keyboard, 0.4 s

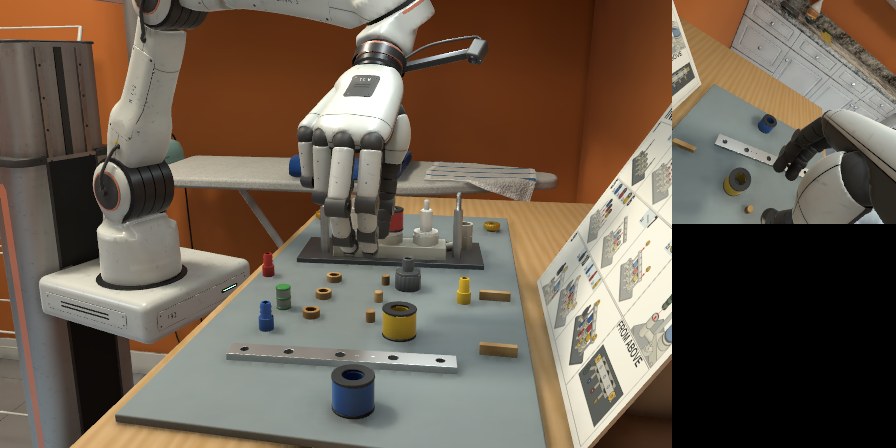R 39 195 695, -1 100 1, -40 0 -92, 49, tips 21 32 177, 33 102 178, 9 102 178, -14 57 94, -31 55 85. Base. Camera 320, 0 26 97, 100 1 0

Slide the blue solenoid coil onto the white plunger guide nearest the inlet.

> a17 f10 s91 l1 x1
